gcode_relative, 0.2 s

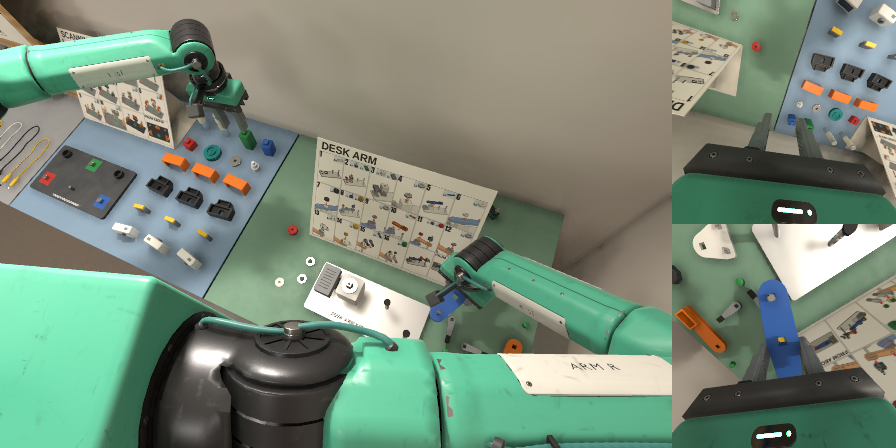R 325 -485 114, 0 0 -100, 66 75 0, 43. L 622 47 321, 0 0 -100, 19 98 0, 37. Base. Camera 89 -326 968, 41 15 -90, 11 -99 -11

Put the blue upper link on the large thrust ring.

T1 G91 G1 X0.1 Y42.3 Z16.7 A0.1 B0.0 C-11.8 S32.7
